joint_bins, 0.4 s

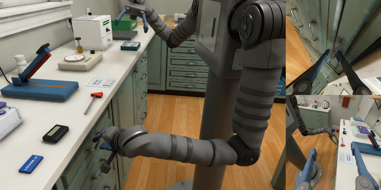R joints 14 49 20 125 -95 108 -85, 380 -238 415, 14 91 -40, 97 -4 26, 124. L joints -3 8 4 109 -150 82 34, 515 146 58, 54 -65 -53, 60 -15 79, 22. Camera 383 776 588, -4 -88 -47, -100 6 -2

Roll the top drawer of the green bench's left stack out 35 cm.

128 128 128 128 128 128 128 255 131 126 125 122 127 124 128 45
